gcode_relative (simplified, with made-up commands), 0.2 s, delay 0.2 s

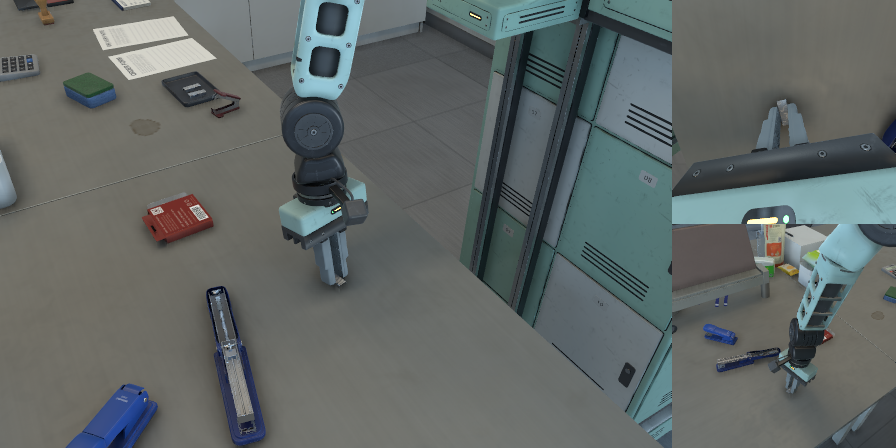R 647 71 18, -4 17 -99, 98 22 0, 12. Camera 958 612 599, -39 -68 -62, -86 50 0

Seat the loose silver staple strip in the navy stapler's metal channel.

G91 G1 X26.6 Y17.1 Z24.9 A0.5 B0.0 C-3.0 S8.2
